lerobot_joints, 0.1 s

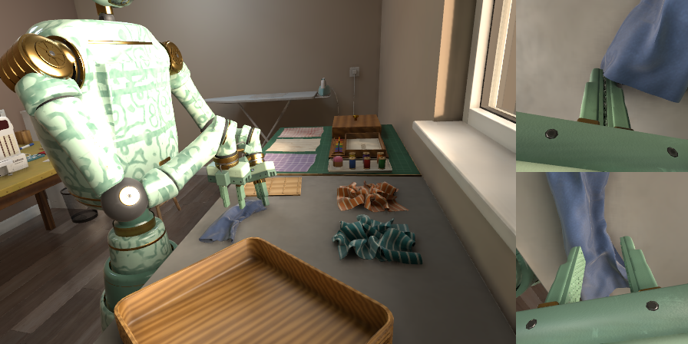R joints 32 8 -58 105 79 -134 33, 341 10 71, 2 11 -99, 99 -14 0, 38. L joints 16 32 -41 111 59 -86 -37, 393 131 20, 26 -32 -91, -91 23 -34, 1. Torso joints 370. Base. Camera 670 -792 454, -28 90 -33, 96 27 -8
{"right_j1.pos": 32.0, "right_j2.pos": 7.6, "right_j3.pos": -57.9, "right_j4.pos": 105.2, "right_j5.pos": 79.4, "right_j6.pos": -133.6, "right_j7.pos": 33.2, "right_grip.pos": 35, "left_j1.pos": 16.2, "left_j2.pos": 32.4, "left_j3.pos": -41.1, "left_j4.pos": 111.1, "left_j5.pos": 58.5, "left_j6.pos": -85.7, "left_j7.pos": -36.6, "left_grip.pos": 1, "t1.pos": 369.6, "forward.pos": 0.0, "left.pos": 0.0, "turn_left.pos": 0.0}

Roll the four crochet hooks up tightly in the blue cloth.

{"right_j1.pos": 32.6, "right_j2.pos": 9.3, "right_j3.pos": -57.1, "right_j4.pos": 105.9, "right_j5.pos": 81.2, "right_j6.pos": -134.2, "right_j7.pos": 32.5, "right_grip.pos": 35, "left_j1.pos": 16.1, "left_j2.pos": 32.4, "left_j3.pos": -41.1, "left_j4.pos": 111.2, "left_j5.pos": 58.4, "left_j6.pos": -85.7, "left_j7.pos": -36.5, "left_grip.pos": 0, "t1.pos": 369.6, "forward.pos": 0.1, "left.pos": -0.1, "turn_left.pos": 0.0}
